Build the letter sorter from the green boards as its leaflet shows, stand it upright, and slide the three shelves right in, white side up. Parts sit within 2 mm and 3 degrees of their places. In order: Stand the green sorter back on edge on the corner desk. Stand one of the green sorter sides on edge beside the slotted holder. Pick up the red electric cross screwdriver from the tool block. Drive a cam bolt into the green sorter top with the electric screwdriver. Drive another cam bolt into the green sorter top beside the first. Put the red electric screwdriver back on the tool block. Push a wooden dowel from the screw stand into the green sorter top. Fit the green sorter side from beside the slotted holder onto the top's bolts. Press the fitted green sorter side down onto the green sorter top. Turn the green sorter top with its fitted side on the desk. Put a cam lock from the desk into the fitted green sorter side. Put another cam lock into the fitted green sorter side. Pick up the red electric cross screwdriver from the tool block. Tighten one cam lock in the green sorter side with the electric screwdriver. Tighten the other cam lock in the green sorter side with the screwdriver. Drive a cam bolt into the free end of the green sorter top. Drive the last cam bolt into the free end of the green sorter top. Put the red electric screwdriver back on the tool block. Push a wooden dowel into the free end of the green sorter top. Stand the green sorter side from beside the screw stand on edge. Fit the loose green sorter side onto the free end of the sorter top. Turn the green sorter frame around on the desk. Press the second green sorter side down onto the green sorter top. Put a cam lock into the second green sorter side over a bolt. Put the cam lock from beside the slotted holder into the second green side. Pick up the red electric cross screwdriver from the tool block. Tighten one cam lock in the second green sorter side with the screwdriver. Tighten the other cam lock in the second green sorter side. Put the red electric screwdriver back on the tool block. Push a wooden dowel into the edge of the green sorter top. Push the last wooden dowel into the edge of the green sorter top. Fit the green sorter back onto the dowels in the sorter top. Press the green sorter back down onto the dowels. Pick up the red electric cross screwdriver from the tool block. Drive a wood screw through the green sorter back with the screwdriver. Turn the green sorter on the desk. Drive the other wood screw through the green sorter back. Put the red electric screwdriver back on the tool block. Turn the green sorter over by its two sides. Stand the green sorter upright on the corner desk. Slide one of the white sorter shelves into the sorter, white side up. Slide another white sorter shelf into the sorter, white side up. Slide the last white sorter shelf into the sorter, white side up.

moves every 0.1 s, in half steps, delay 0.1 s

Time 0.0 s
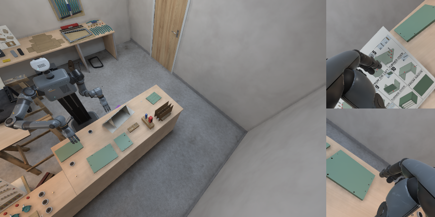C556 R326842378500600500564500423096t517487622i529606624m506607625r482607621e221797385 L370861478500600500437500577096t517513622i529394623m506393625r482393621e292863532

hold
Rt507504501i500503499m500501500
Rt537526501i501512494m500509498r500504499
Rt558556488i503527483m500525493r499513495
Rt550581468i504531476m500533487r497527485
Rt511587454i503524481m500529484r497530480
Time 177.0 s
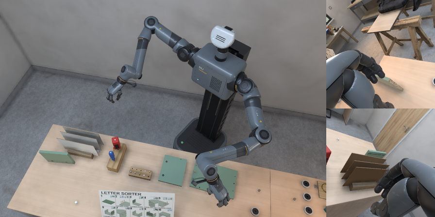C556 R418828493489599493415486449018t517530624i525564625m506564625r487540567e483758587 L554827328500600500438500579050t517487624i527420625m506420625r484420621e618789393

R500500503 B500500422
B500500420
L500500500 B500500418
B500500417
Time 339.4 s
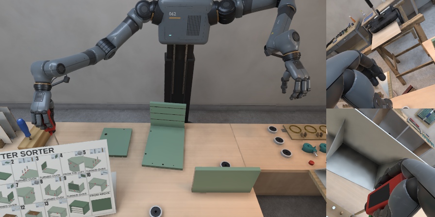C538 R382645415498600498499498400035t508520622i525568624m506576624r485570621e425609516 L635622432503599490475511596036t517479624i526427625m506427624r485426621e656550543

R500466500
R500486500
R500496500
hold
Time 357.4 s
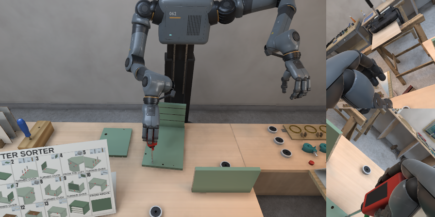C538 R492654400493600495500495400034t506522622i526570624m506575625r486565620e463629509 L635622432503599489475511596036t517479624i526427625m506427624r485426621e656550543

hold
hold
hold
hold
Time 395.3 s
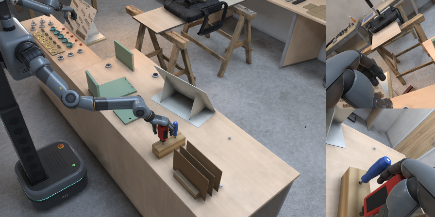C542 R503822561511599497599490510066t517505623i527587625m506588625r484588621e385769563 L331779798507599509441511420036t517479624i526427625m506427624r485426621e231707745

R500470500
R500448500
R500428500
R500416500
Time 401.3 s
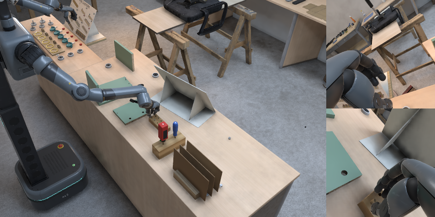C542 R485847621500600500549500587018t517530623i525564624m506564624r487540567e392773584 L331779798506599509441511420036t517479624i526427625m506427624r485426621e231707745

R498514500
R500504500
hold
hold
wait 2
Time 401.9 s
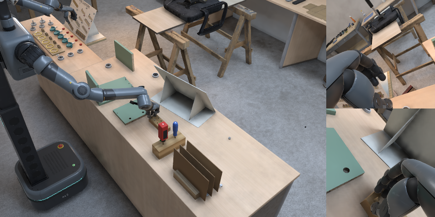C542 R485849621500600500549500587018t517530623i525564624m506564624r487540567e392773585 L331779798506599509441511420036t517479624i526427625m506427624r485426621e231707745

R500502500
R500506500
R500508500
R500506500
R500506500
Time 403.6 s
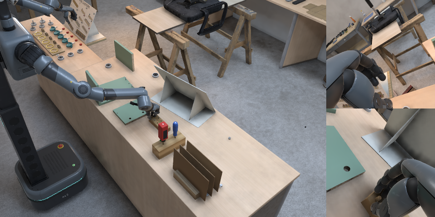C542 R485850621500600500549500587018t517530623i525564624m506564624r487540567e393773587 L331779798507599509441511420036t517479624i526427625m506427624r485426621e231707745

hold
Rt500503500i500498500m500498500
Rt500505500i500496500m500495500
Rt500505500i500495500
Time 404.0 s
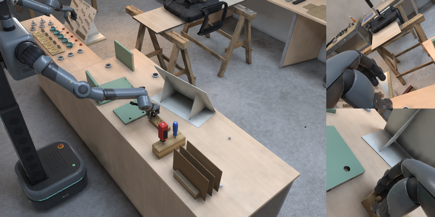C542 R485850621500600500549500587014t517532624i525562625m506562624r487540567e393773587 L331779798507599509441511420036t517479624i526427625m506427624r485426621e231707745

Rt500505500i500495500m500495500
Rt500504500i500495500m500495500
Rt500504500i500495500m500495500
Rt500504500i499495500m500495500
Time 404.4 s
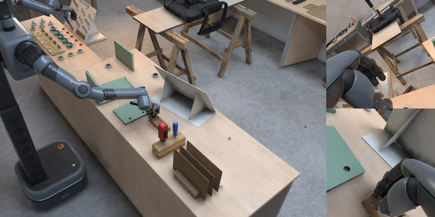C542 R485850621500600500549500587003t517537624i524557625m506556625r487540567e393773587 L331779798507599509441511420036t517479624i526427625m506427624r485426621e231707745

Rt500504500i499495500m500495500
Rt500502499i500498499m500499499r500500499
Rt501506497i500497498m500499498r500500498
Rt501508497i500497498m500498498r500500497
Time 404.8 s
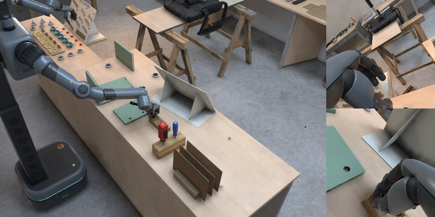C542 R485850621500600500549500587000t517538624i524554625m506553625r487540567e393773587 L331779798507599509441511420036t517479624i526427625m506427624r485426621e231707745

Rr500500497
Ri500496499r500500497
Rr500500497
Rr500500497
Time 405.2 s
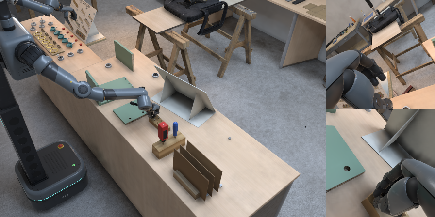C542 R485850621500600500549500587000t517540623i524554625m506554624r487540563e393773587 L331779798507599509441511420036t517479624i526427625m506427624r485426621e231707745

hold
Rm500497499r500500497
hold
R500498500
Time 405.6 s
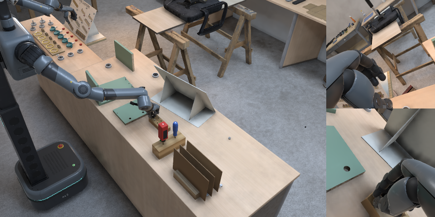C542 R485850621500600500549500587000t517540623i524554625m506553624r487540559e393773587 L331779798507599509441511420036t517479624i526427625m506427624r485426621e231707745

R500488500r500501498
R500474500
R500466498
R500458498r500502499
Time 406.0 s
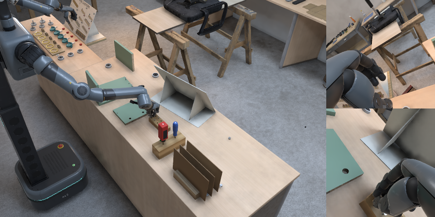C542 R485847622500600500549500587000t517540623i524554625m506553624r487541557e392773585 L331779798506599509441511420036t517479624i526427625m506427624r485426621e231707745

R500440500
R500420502
R500400500
R498390506
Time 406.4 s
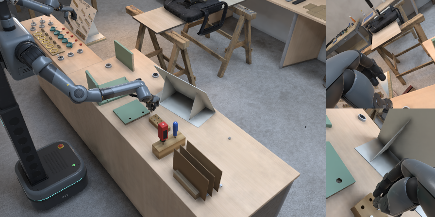C542 R485832621500600500549500587000t517540623i524554625m506553624r486543556e390772577 L331779798506599509441511420036t517479624i526427625m506427624r485426621e231707745

R486396532
R473416560
R461452586
R453482601
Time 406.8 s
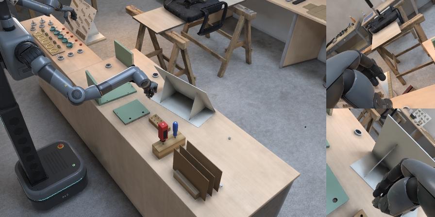C542 R479811633500600500549500587000t517540623i524554625m506553624r486543556e389770572 L331779798507599509441511420036t517479624i526427625m506427624r485426621e231707745

R449496609502498500500
R449498607
R449500607
R449500607
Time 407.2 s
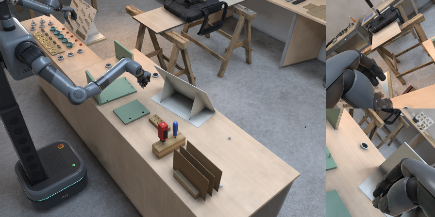C542 R467810657500600500548500588000t517540623i524554625m506553624r486543556e388775579 L331779798506599509441511420036t517479624i526427625m506427624r485426621e231707745

R447500609500498500500
R447500609
R449500607
R449500607
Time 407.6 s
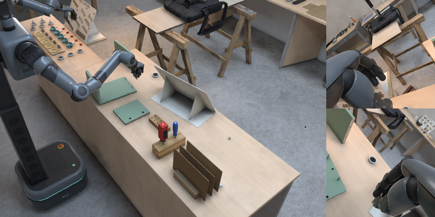C542 R457810678500600500548500588000t517540623i524554625m506553624r486543556e389778588 L331779798506599509441511420036t517479624i526427625m506427624r485426621e231707745

R449502607502498500500
R449508605
R451528599
R455550592
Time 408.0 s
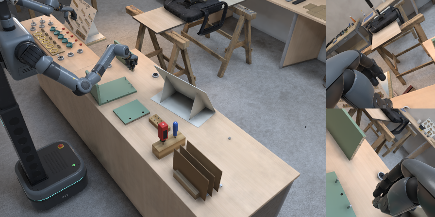C542 R444813704500600500547500588000t517540623i524554625m506553624r486543556e387780606 L331779798506599509441511420036t517479624i526427625m506427624r485426621e231707745

R465578568
R478600542
R488608518
R496600504500498498500
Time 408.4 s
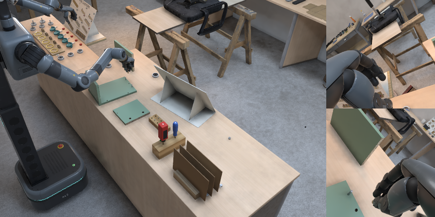C542 R439833715500600500547500588000t517540623i524554625m506553624r486543556e382782616 L331779799506599509441511420036t517479624i526427625m506427624r485426621e231707745

R500576498
R500550496
R500524496
hold
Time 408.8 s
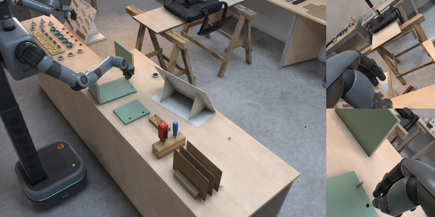C542 R439845715500600500546500589000t517540623i524554625m506553624r486543556e380783618 L331779798506599509441511420036t517479624i526427625m506427624r485426621e231707745

hold
hold
hold
R502510500
R504518498500502502500
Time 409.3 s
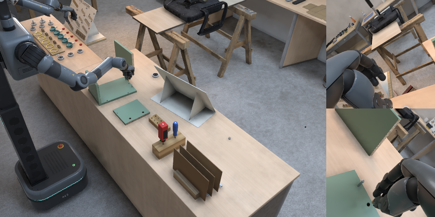C542 R439845714500600500546500589000t517540623i524554625m506553624r486543556e380783618 L331779798507599509441511420036t517479624i526427625m506427624r485426621e231707745

R502520498
R502514500500500500500
R500508500
hold
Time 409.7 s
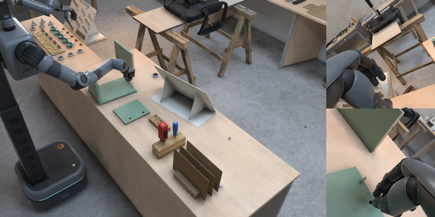C542 R439849714500600500547500588000t517540623i524554625m506553624r486543556e380783620 L331779798506599509441511420036t517479624i526427625m506427624r485426621e231707745

hold
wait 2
R500502500
R500506500
R500508500
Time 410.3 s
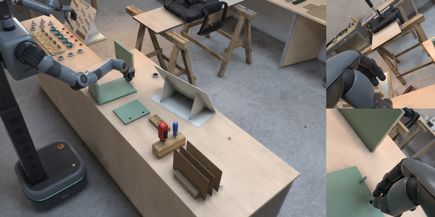C542 R439849714500600500547500588000t517540623i524554625m506553624r486543556e380783620 L331779798507599509441511420036t517479624i526427625m506427624r485426621e231707745

R500508500
R500508500
R500508500
R500510498
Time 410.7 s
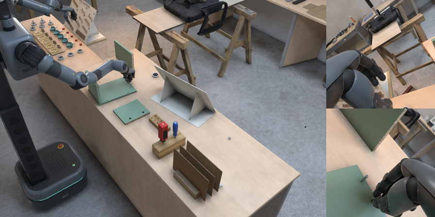C542 R439851714500600500547500588000t517540623i524554625m506553624r486543556e379783621 L331779798507599509441511420036t517479624i526427625m506427624r485426621e231707745

R500500498
R500498498
hold
hold
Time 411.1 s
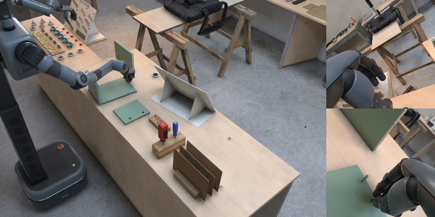C542 R439851714500600500547500588000t517541623i524554625m506553624r486543556e379783621 L331779798506599509441511420036t517479624i526427625m506427624r485426621e231707745

hold
hold
R498500498
hold
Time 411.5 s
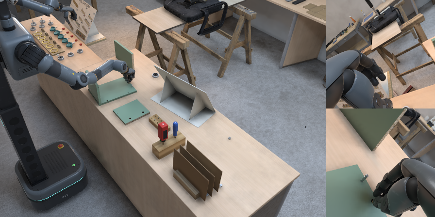C542 R439851714500600500547500588000t517541623i524554625m506553624r486543556e379783620 L331779798507599509441511420036t517479624i526427625m506427624r485426621e231707745

hold
R500500498
hold
hold
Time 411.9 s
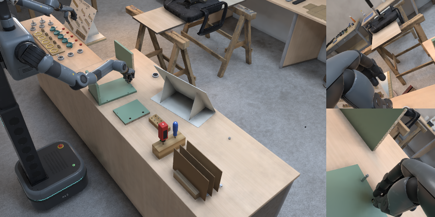C542 R439851714500600500547500588000t517541623i524554625m506553624r486543556e379783620 L331779798507599509441511420036t517479624i526427625m506427624r485426621e231707745

hold
hold
hold
R500496500
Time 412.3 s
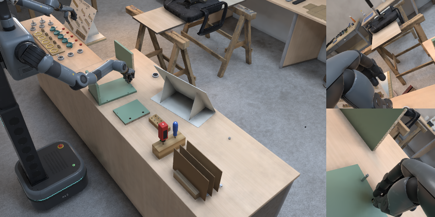C542 R439851714500600500547500588000t517541623i524554625m506553624r486543556e379783620 L331779798507599509441511420036t517479624i526427625m506427624r485426621e231707745

R500494500
R500494498
hold
R500502500
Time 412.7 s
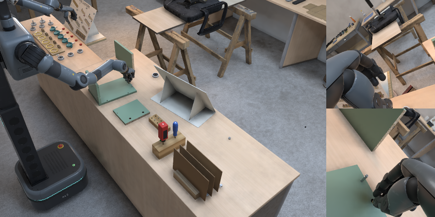C542 R439850714500600500547500588000t517541623i524554625m506553624r486543556e379783619 L331779798507599509441511420036t517479624i526427625m506427624r485426621e231707745

R500504500
R500506500
R500508500
R498508500
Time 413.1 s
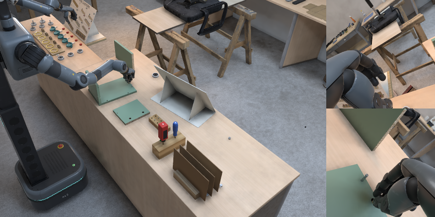C542 R439851714500600500547500588000t517541623i524554625m506553624r486543556e379783620 L331779798507599509441511420036t517479624i526427625m506427624r485426621e231707745

R498512498
R500500498
hold
hold
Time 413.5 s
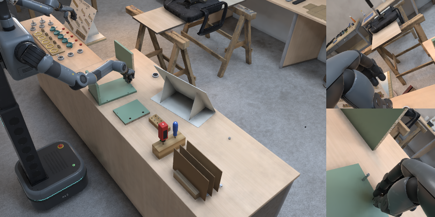C542 R439851714500600500547500588000t517541623i524554625m506552624r486543556e379783620 L331779798507599509441511420036t517479624i526427625m506427624r485426621e231707745

hold
hold
hold
R500500502
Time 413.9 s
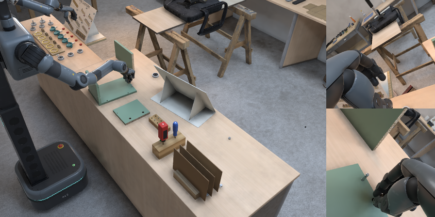C542 R439851714500600500547500588000t517541623i524554625m506552624r486543556e379783620 L331779798507599509441511420036t517479624i526427625m506427624r485426621e231707745

R500500504
hold
hold
hold
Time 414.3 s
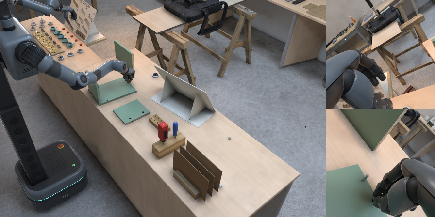C542 R439851714500600500547500588000t517541623i524554625m506552624r486543556e379783620 L331779798507599509441511420036t517479624i526427625m506427624r485426621e231707745

R500498500
R500494500
R500494500
R500498502
hold
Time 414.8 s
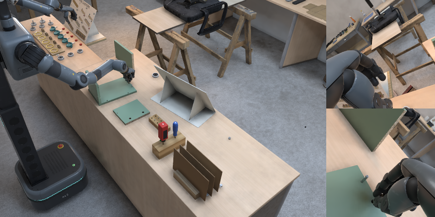C542 R439850714500600500547500588000t517541623i524554625m506552624r486543556e379783620 L331779798507599509441511420036t517479624i526427625m506427624r485426621e231707745

R498502502
R498506500
R500508500
R500508500
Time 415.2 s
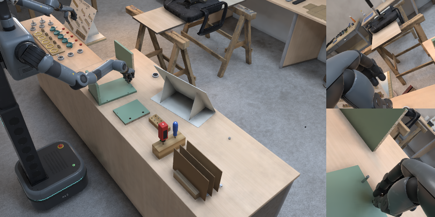C542 R439851715500600500547500588000t517541623i524554625m506552624r486543556e379783621 L331779798507599509441511420036t517479624i526427625m506427624r485426621e231707745

R500508500
R500508500
R500508500
R500510500
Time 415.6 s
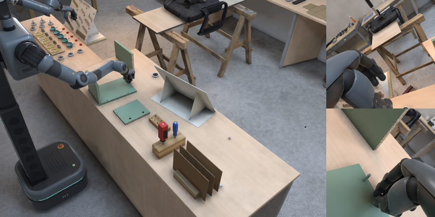C542 R439853715500600500547500588000t517541623i524554625m506552624r486543556e379783622 L331779798507599509441511420036t517479624i526427625m506427624r485426621e231707745

R500510500
hold
R500500500
R500500500
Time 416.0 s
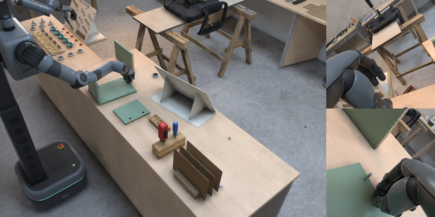C542 R439854715500600500547500588000t517541623i524554625m506552624r486543556e379782623 L331779798507599509441511420036t517479624i526427625m506427624r485426621e231707745

hold
hold
hold
hold
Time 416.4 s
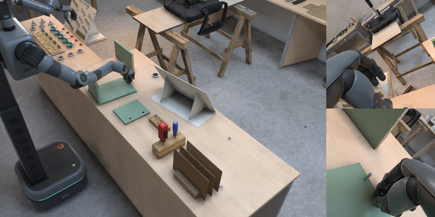C542 R439854715500600500547500588000t517541623i524554625m506552624r486543556e379783622 L331779798507599509441511420036t517479624i526427625m506427624r485426621e231707745

hold
hold
Rt500500499i500500499m500502500r500499503
Rt500493501i501506500m500508501r500499505
R498500500t500489501i501510500m500512501r500498509
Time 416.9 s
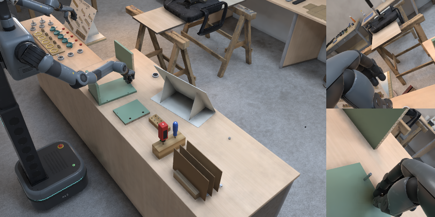C542 R439854715500600500547500588000t517541622i524555624m506553623r487542558e379783622 L331779798507599509441511420036t517479624i526427625m506427624r485426621e231707745

Rt500489501i501510500m500512501r500498507
Rt500494500i501506500m500506500r500499505
Ri500502500
hold
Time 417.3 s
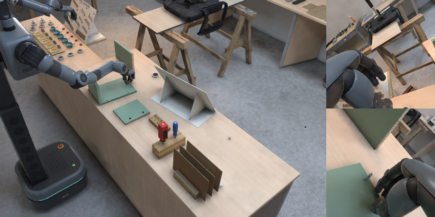C542 R439854715500600500547500588018t517530623i525564624m506564624r487540566e379783622 L331779798507599509441511420036t517479624i526427625m506427624r485426621e231707745

Rm500499500
hold
R500496498
R502486498
R502476500
R504468500
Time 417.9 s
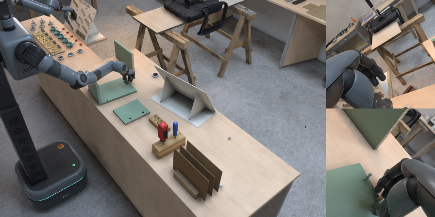C542 R439853715500600500547500588018t517530623i525565624m506564624r487540567e379783621 L331779798507599509441511420036t517479624i526427625m506427624r485426621e231707745

R506466498
R512474498
R516484498
hold
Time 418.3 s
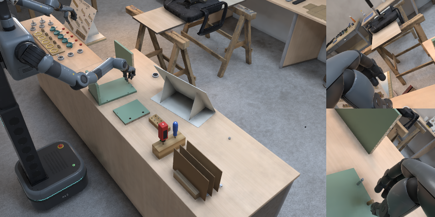C542 R441846714500600500547500588018t517530623i525565624m506564624r487540567e381782620 L331779798507599509441511420036t517479624i526427625m506427624r485426621e231707745

hold
R500500500
hold
R500500502
R500502514
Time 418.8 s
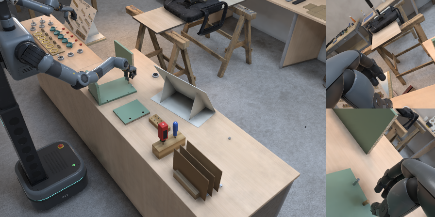C542 R442845714500600500547500588018t517530623i525565624m506564624r487540567e381782620 L331779798507599509441511420036t517479624i526427625m506427624r485426621e231707745

R500504524
R500506522
R500510512
R500506504
